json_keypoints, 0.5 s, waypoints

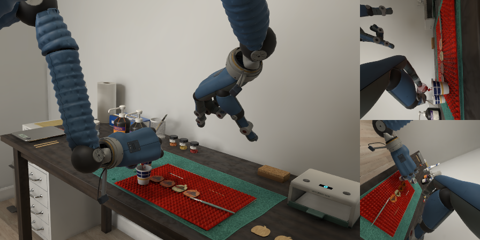R 805 -263 1029, 50 0 -86, 0 100 1, 108, tips 27 -18 196, 27 163 199, 10 70 126, -18 65 109. L 747 15 881, 64 66 -38, -77 56 -32, 14, tips 27 -46 198, 29 -101 200, 11 -72 102, -18 -69 90. Camera -22 -790 1288, 74 63 -24, 66 -75 6
{"right": {"points": [744.4, -263.6, 1133.1, 804.7, -327.2, 1029.0, 805.0, -198.8, 1029.9], "thumb": [26.6, -17.7, 196.3], "index": [26.8, 162.9, 198.8], "middle": [10.2, 70.2, 126.0], "ring": [-18.3, 64.8, 108.8]}, "left": {"points": [669.5, -64.8, 926.9, 733.8, 24.2, 875.4, 759.8, 5.2, 886.3], "thumb": [26.9, -46.3, 197.5], "index": [28.9, -100.8, 199.9], "middle": [11.4, -71.6, 101.5], "ring": [-18.4, -68.6, 90.1]}}

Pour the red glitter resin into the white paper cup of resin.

{"right": {"points": [745.3, -262.2, 1131.7, 805.3, -316.9, 1028.0, 805.6, -208.0, 1027.8], "thumb": [26.7, -3.6, 197.5], "index": [26.8, 149.9, 199.8], "middle": [10.6, 69.5, 120.1], "ring": [-18.4, 64.9, 106.7]}, "left": {"points": [669.7, -64.6, 926.8, 739.2, 20.5, 877.5, 754.6, 9.3, 884.0], "thumb": [27.5, -52.0, 196.4], "index": [29.6, -95.2, 198.7], "middle": [11.3, -71.6, 101.4], "ring": [-18.4, -68.2, 90.3]}}
